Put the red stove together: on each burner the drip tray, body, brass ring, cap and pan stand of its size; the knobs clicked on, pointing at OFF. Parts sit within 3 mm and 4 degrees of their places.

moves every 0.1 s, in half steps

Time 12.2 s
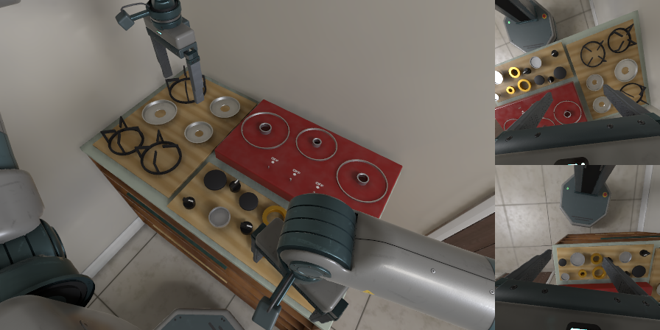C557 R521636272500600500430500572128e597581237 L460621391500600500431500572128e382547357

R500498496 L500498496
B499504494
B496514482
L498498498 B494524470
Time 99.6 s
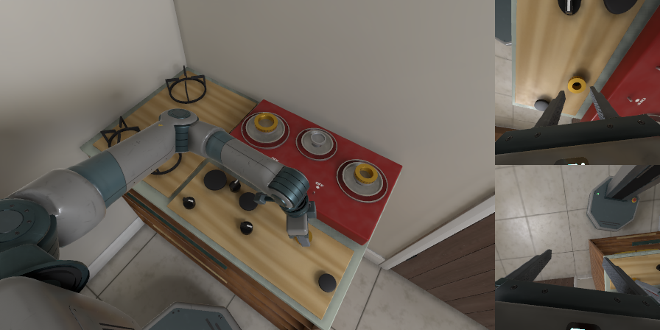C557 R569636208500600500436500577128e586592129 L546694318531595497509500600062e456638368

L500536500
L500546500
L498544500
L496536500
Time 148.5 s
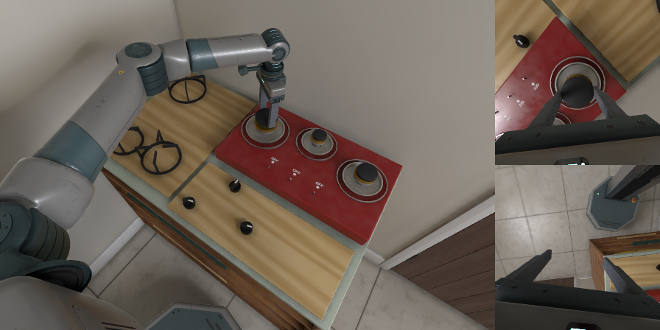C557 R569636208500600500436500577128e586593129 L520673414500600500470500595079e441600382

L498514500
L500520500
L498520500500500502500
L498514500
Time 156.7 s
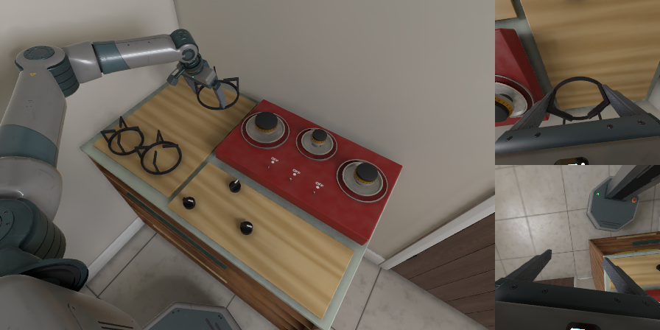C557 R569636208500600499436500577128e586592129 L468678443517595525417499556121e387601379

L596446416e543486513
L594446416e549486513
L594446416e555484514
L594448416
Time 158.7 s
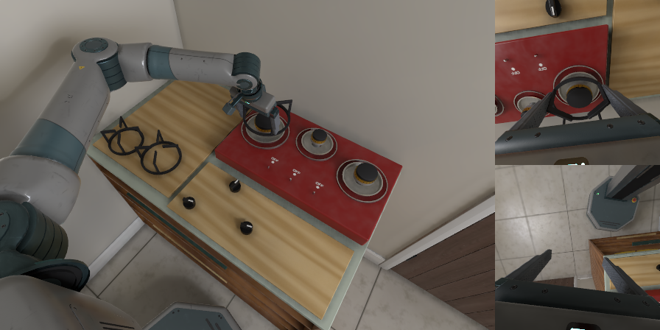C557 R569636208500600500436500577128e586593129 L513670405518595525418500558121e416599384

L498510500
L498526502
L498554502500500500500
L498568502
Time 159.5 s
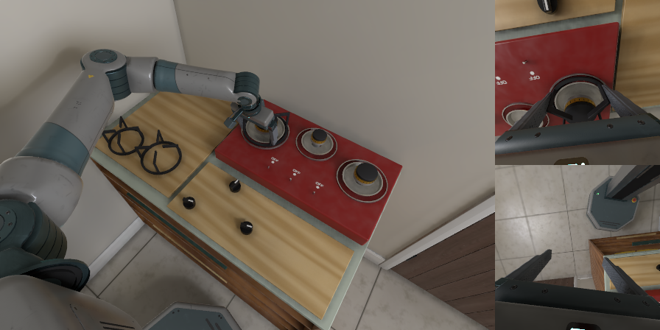C557 R569636208500600500436500577128e586593129 L513685405518595524418500558121e417606384

L498504500e506496501
Le506494501
hold
hold
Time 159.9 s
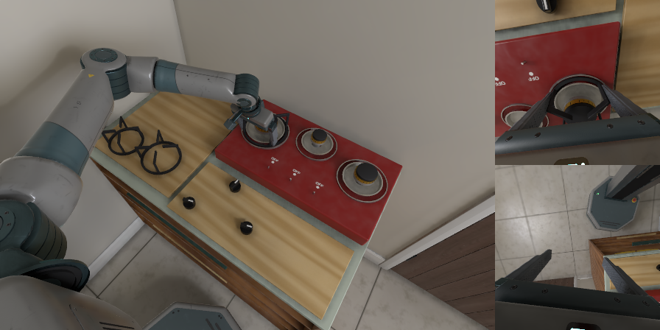C557 R569636208500600500436500577128e586593129 L513686405518595524418500558121e417605384

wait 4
L498496500
hold
hold
L498498500500500500510
hold
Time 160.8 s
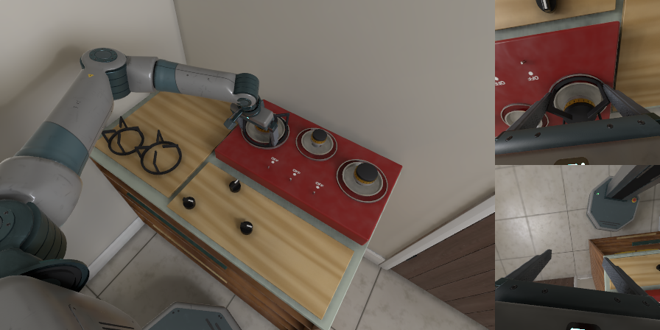C557 R569636208500600500436500577128e586592129 L513685405518595525418500558128e417605384

hold
hold
L498492498
L498476498
L498446498
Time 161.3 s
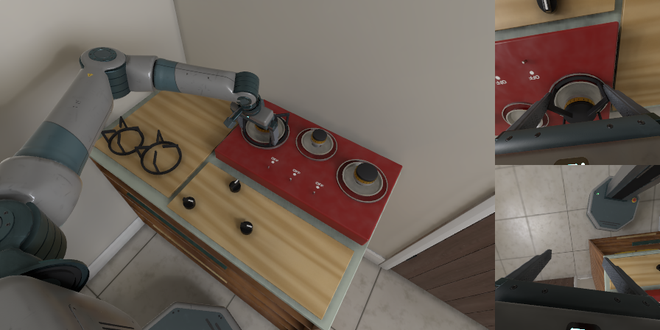C557 R569636208500600500436500577128e586593129 L513683405518595524418500558128e417605384

L498414500
L496392500
L494386499498500502500
L475400503496500504500
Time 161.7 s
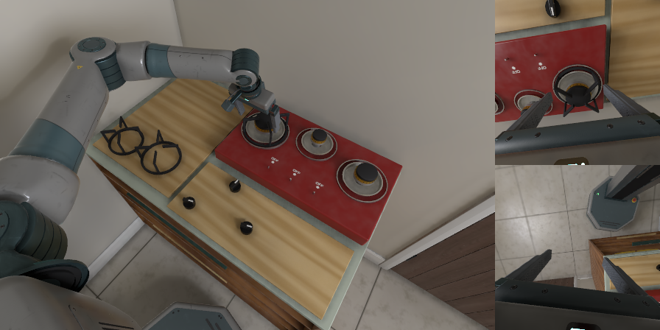C557 R569636208500600500436500577128e586593129 L513666405518595524418500558128e416599384

L445422510491500507500
L412448517487500509484e442472496
L385476522485500510500
L371498524485500510500
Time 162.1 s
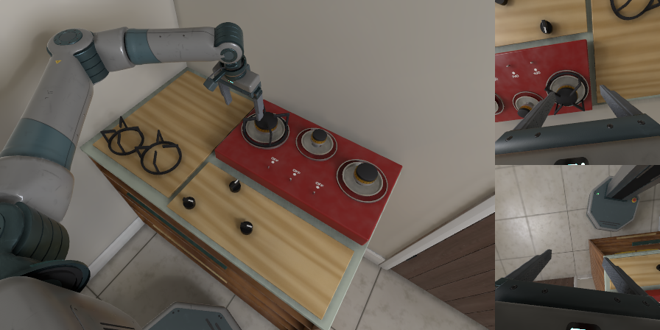C557 R569637208500600500436500577128e586593129 L498658408513598517418500558112e407594383

L367514524485500512500
L366522526485500512500
L369526524483498512500
L369526524483498512500
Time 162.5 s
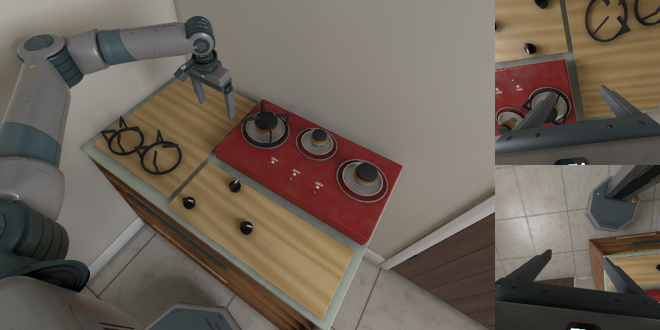C557 R569636208500600500436500577128e586593129 L475662413506600508418501558112e392595381

L369526524485500512500e436502481
L368526526485500512500
L369526524485500512500
L369526524485498512500
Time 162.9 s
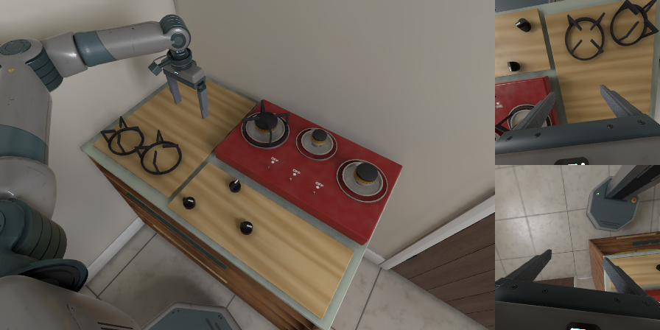C557 R569636208500600500436500577128e586592129 L452667417499600498418501557112e380596377

L369524524485498512500
L369524524485500512500
L369524524485500512500
L369524524485500512500
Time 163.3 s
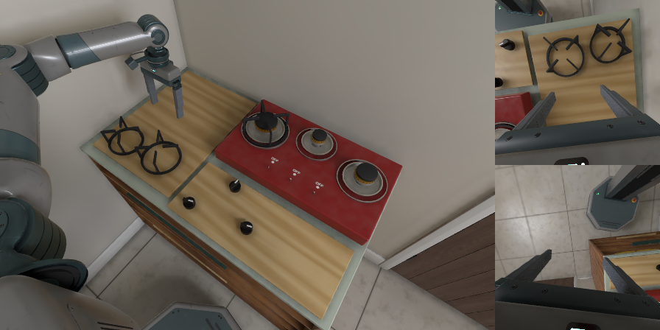C557 R569636208500600500436500577128e586592129 L430671422492599488418501557112e372597374

L369524524485500512500
L371524524485500512500
L371524524485500512500
L383524520487500511500
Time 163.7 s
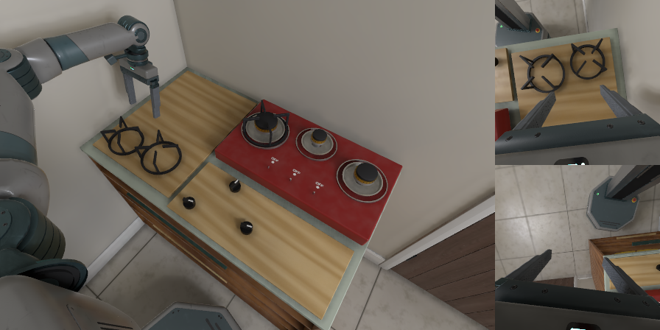C557 R569636208500600500436500577128e586592129 L407676426486597478418501557112e368598372

L406522516489500509500
L437520509
L467516505498500504500
L486512500
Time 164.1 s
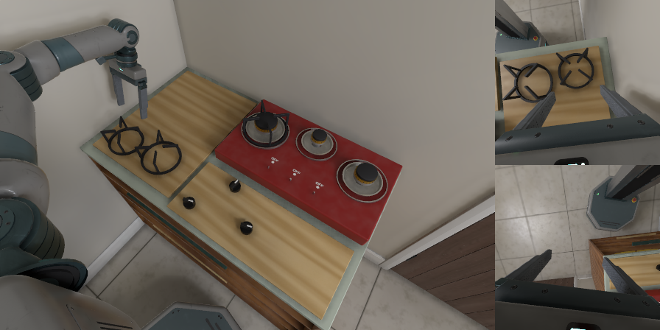C557 R569636208500600500436500577128e586592129 L397680428483595474418501557112e368599372

hold
hold
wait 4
L502496496
hold
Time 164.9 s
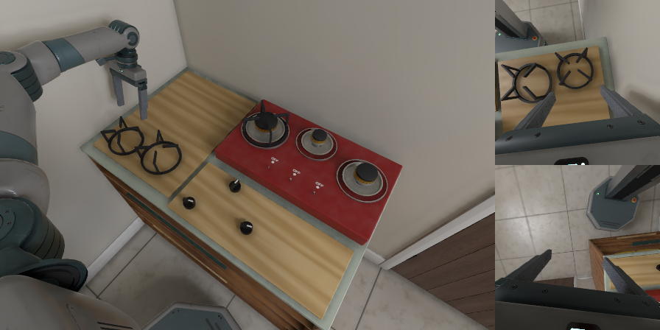C557 R569636208500600499436500577128e586592129 L397681428483595474418500557112e368600372

hold
hold
L497510494
L493524487
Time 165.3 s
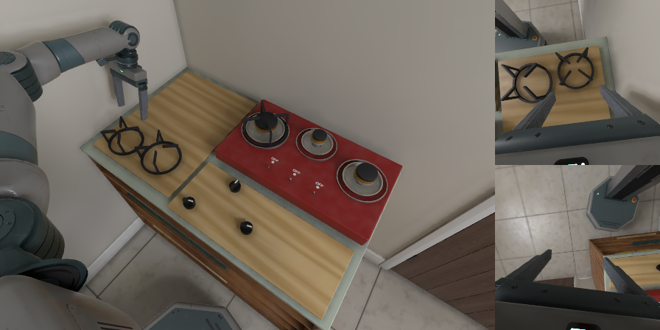C557 R569636208500600500436500577128e586592129 L397682428483595474418500557112e368600372

L486550476
L481570468
L478580465
L478576465500498500500
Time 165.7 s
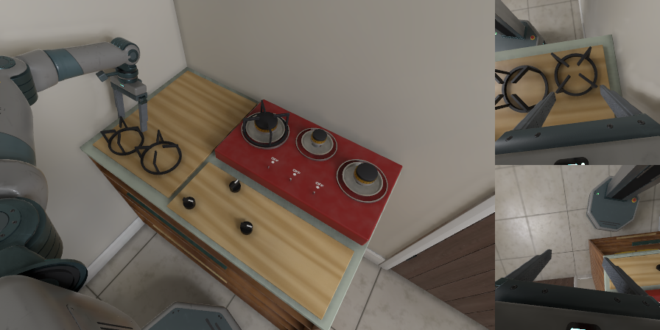C557 R569636208500600500436500577128e586592129 L394694423482595474418500557112e366601370

L483558472
L488538481
L493520489502500500500
L497506494
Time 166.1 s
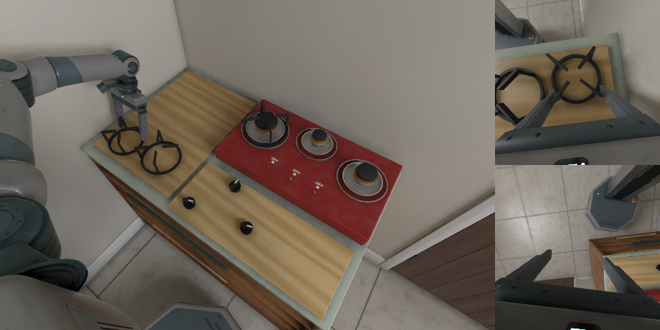C557 R569636208500600500436500577128e586592129 L392701420483595474417500556112e364603369

hold
hold
hold
L500498498500500500473
hold
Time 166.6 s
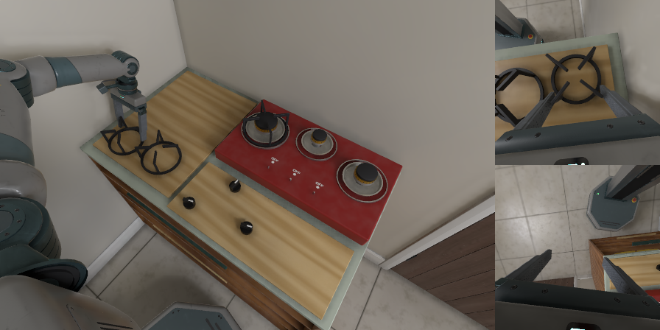C557 R569636208500600499436500577128e586592129 L392701420482595475417500556103e364602369

hold
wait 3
L500486498500502500500
L500470498500506500500
L506440497500520500500
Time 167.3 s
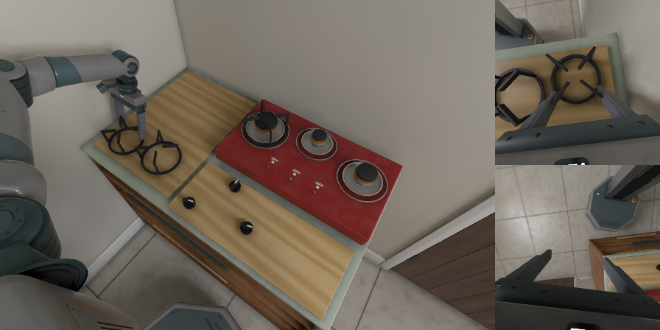C557 R569636208500600499436500577128e586592129 L392700420482595475418500557099e363602369

L519416494500536500500
L545396491498550500500
L568396485498558502500
L596414482498564502500e528488519
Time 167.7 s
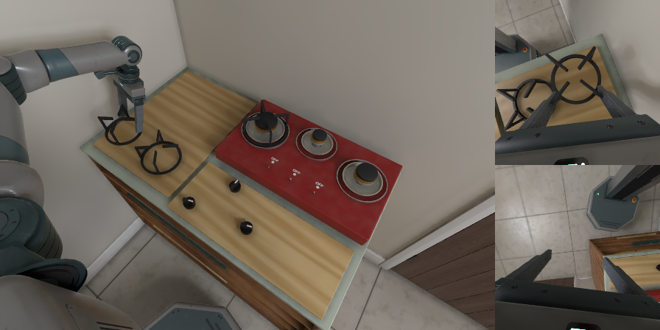C557 R569636208500600499436500577128e586592129 L398684419477595481436500577099e362599368

L615436478500566500500e543490529
L625452477498566500500
L629462476498564500500
L632466474498564500500
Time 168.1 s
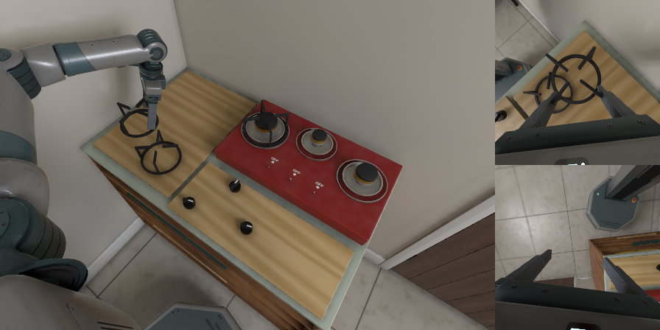C557 R569636208500600499436500577128e586592129 L418675416471595491471500596099e370598373

L634470474500564500500
L634470474500564500500
L634470474500564500500e593492534
L636468474500566500500
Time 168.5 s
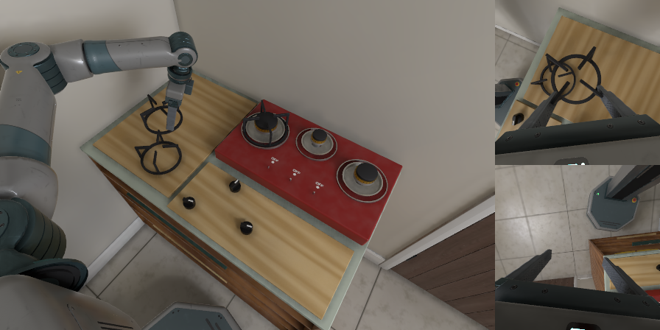C557 R569636208500600499436500577128e586592129 L442671412470595503509500600099e383598378

L636468474500566500500
L636468474500566500500
L636468474500564500500
L636470474500564500500
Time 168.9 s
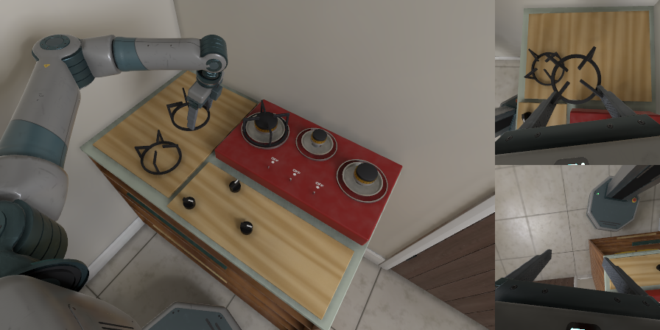C557 R569636208500600499436500577128e586592129 L466666408473595514548500588099e400596383

L636470474500564500500
L638470475502566500500e608482506
Re502500504 L638468475502566500500
L638468473502566500500
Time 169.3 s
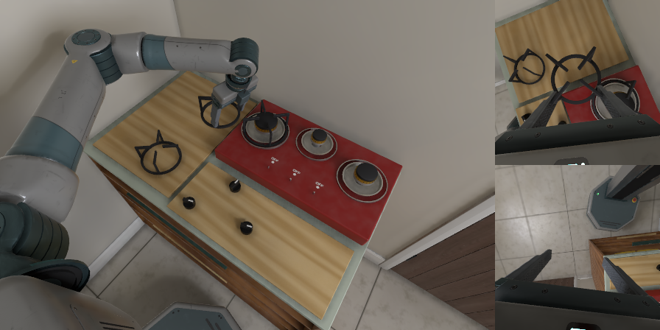C557 R569637208500600499436500577128e586593129 L490662404480595524578500563099e417594384

L638468473500564500500
L638470473500564498500
L638470473500564498500
L638468473502566498500
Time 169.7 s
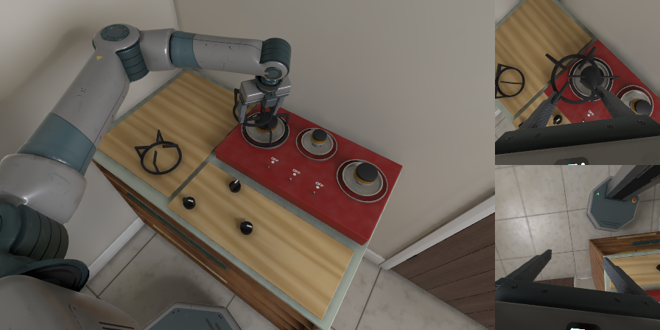C557 R569636208500600500436500577128e586592129 L514657400491595529596501528099e434591383

L638470471502566498500
L638470471502566498500
L638476471502564498500
L636494470502564498500
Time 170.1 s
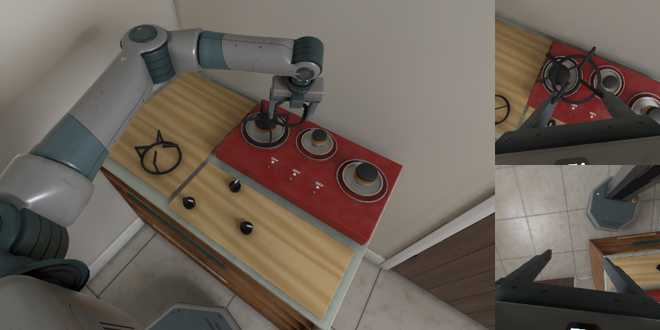C557 R569636208500600500436500577128e586592129 L538652395503595530599501489099e451589379

L628522471502564498500
L601556477500562498500e565530475
L570580483500558498500
L537576492500542498500
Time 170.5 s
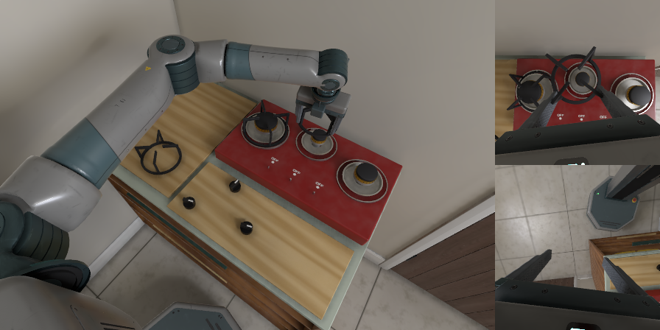C557 R569637208500600500436500577128e586592129 L558660391514595526588501453099e463593374

L514560498502526498500
L502536500502512498500
L496520500
L496506500
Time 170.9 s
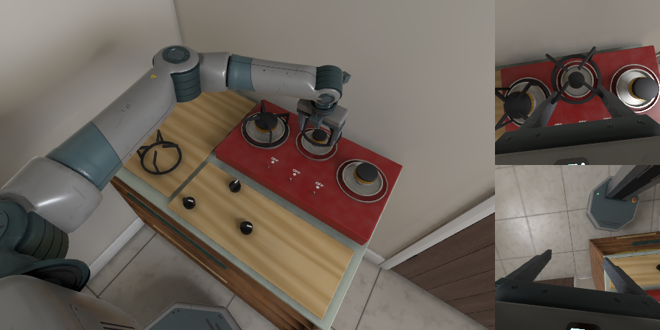C557 R569636208500600500436500577128e586592129 L560669390517595525582501442099e463598374

L496500500500500498500
hold
hold
hold
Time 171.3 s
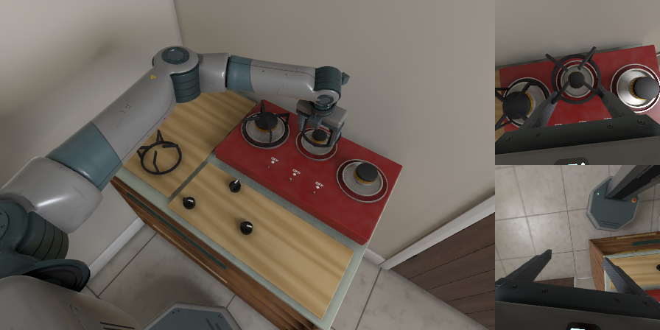C557 R569636208500600500436500577128e586592128 L560669390518595525582500442099e463598375

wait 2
L496496500
L496496502
L496496502502500498500
hold
L496496500
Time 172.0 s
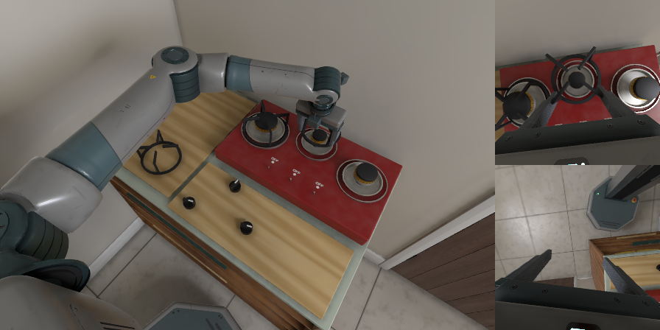C557 R569637208500600500436500577128e586592129 L560669391518595525582500442099e462598375

hold
hold
L498510498
L498528498
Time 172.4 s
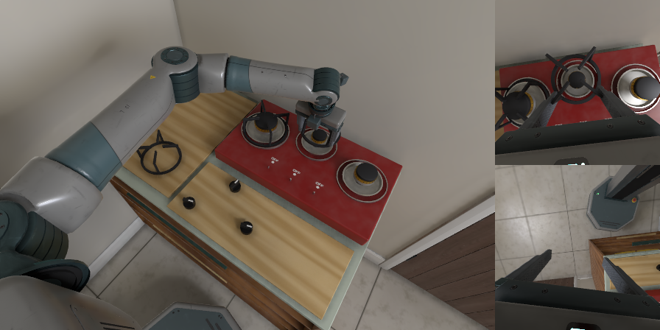C557 R569636208500600500436500577128e586592129 L560671391518595525582500442099e462599375

L498554498
L496570500
L496566500502498498500
L496550498
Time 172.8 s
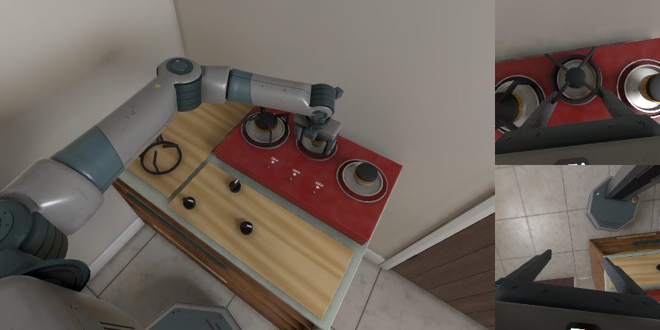C557 R569637208500600500436500577128e586592129 L560682391518595526582500443099e463605374

L498528498502500498500
L498514498
L498504500
hold
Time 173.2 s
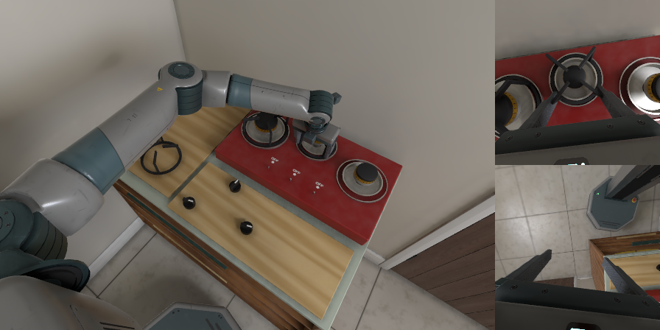C557 R569636208500600500436500577128e586592129 L560685390518595526582500443099e463607374

hold
hold
L496500502500500500514
hold
hold
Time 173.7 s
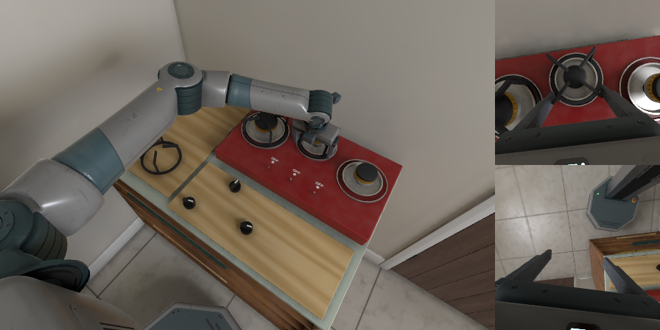C557 R569637208500600500436500577128e586592129 L560686390518595526582500443113e463608374

hold
L498496500
L498482500
L498462500e504476500
L498432500
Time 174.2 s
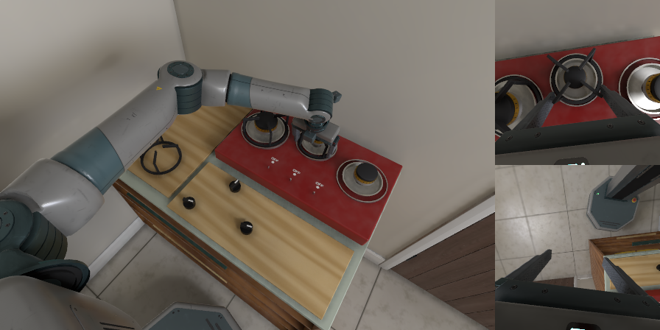C557 R569637208500600500436500577128e586592129 L560684390518595526582500443113e463606374

L496410500
L492410497500496500500
L482424498500492502500
L454442497500480502500
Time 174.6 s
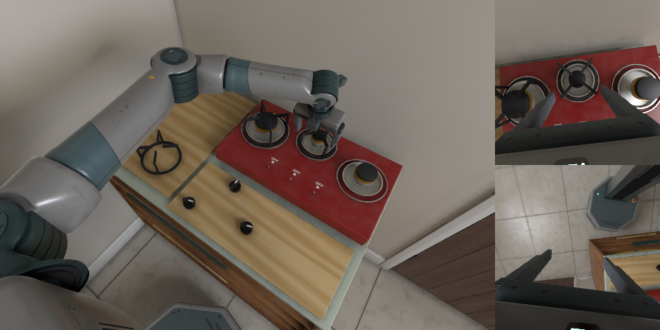C557 R569637208500600500436500577128e586592128 L559669390518595526583500444113e461598375

L422452496500470500511
L388468494500460500500
L370484492500456500500e412484529
L360502491498454500500
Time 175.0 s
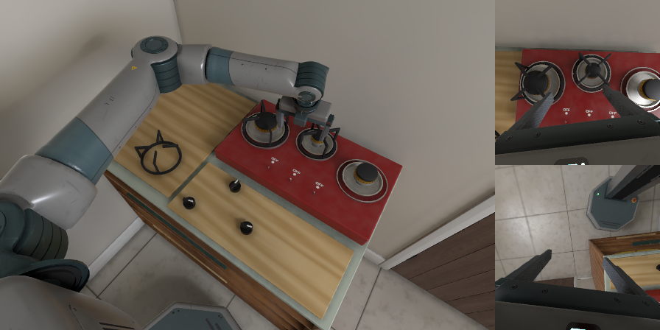C557 R569637208500600500436500577128e586592128 L543663389512595530593500462124e450595379

L360514491498452500500
L360520489498452502500
L360522489498452502500
L358520489500452502500
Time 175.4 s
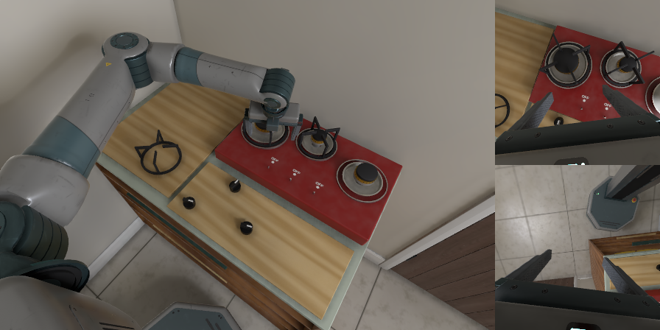C557 R569636208500600500436500577128e586593129 L519666387504595531599499489124e433596383

L358520489500452502500
L359522487500452502500
L361522487498452502500e405508502
L361522487498452502500e404508498
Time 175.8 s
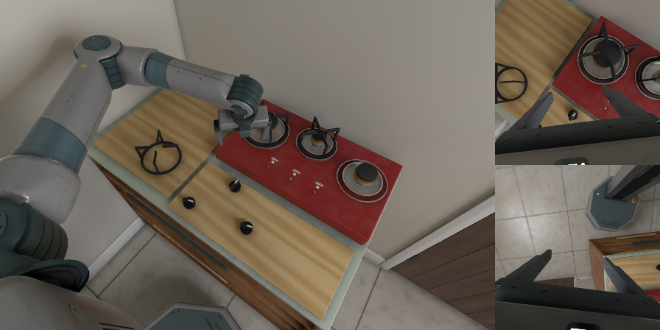C557 R569636208500600500436500577128e586593129 L499669386496595532599499514124e416598384

L361520487498452502500e402506494
L361520487500452502500e401510489
L361520485500452502500e399504485
L361520485500452502500
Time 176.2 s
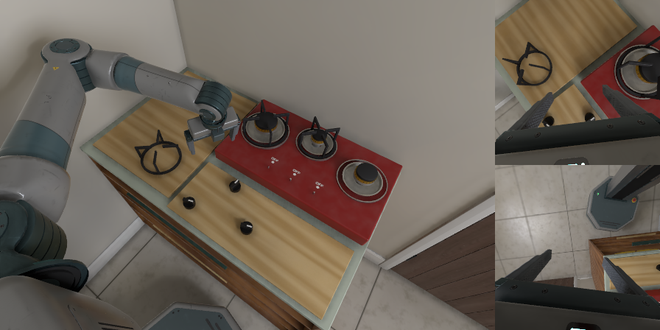C557 R569636208500600500436500577128e586592129 L472673383486595528589499545124e398599382

L363520485498452500500
L367520486498452500500
L373520486500456500500
L397518489500466502500
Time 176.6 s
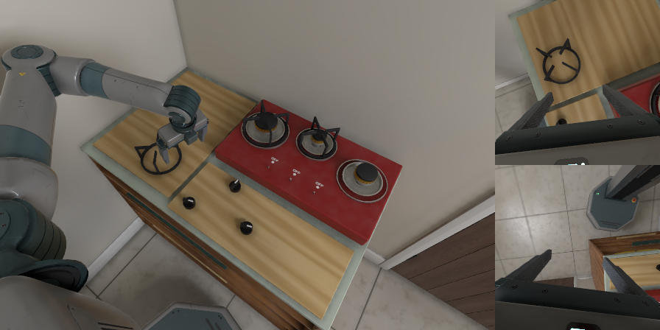C557 R569636208500600500436500577128e586592129 L449677381480595523573499568124e379600377

L425520490500476502500
L458518494
L478514496
L492508499500498500500
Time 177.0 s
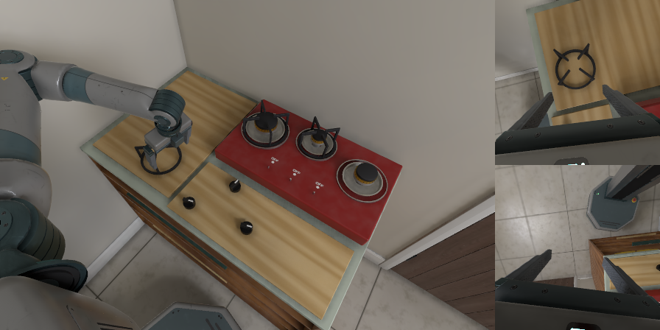C557 R569636208500600500436500577128e586592129 L439680380477595520565500576124e371600373

hold
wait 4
L500498498
hold
L500500498
